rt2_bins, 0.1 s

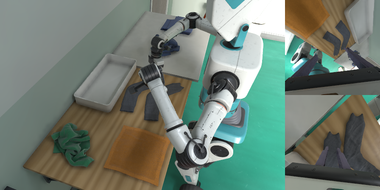R 458 -117 839, 0 0 -100, -71 70 0, 36. L 329 253 1084, 8 -56 -83, 86 -38 34, 128. Base. Camera 108 966 1788, 26 -66 -70, -92 -40 3

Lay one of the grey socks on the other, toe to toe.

0 128 128 128 128 128 128 184 138 120 119 125 140 137 0 128 128 128
